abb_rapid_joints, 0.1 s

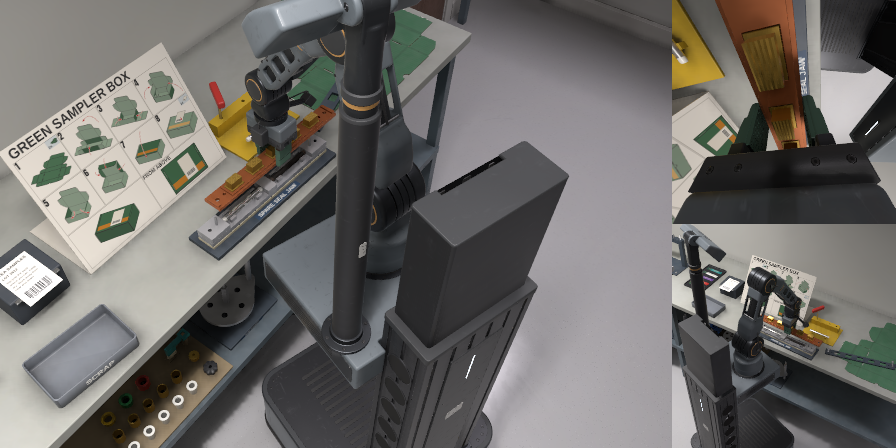R joints -7 11 133 0 37 -99, 379 39 115, -1 0 -100, -96 -27 1, 44. Torso joints 490. Base. Camera -544 569 1168, 50 -38 -77, -59 -81 2
MoveAbsJ [-6.8,11.0,132.8,0.4,36.9,-99.3], vmax, fine, tool0;
g_MoveTo 43.9;
Set_torso [489.7];
Set_base [0.0,0.0,0.0];

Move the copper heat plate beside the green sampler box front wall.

MoveAbsJ [-1.7,10.5,131.4,-0.5,38.5,-104.2], vmax, fine, tool0;
g_MoveTo 33.9;
